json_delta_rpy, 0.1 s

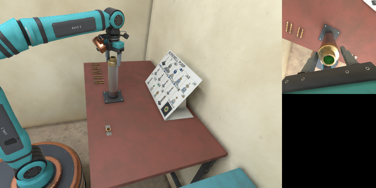R 473 333 251, 0 0 -100, 82 -58 0, 68. Camera 559 -475 624, 9 81 -58, 99 -4 11

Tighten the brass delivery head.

{"arm": {"rotation": {"roll": 0.0, "pitch": 0.0, "yaw": 9.5}}}
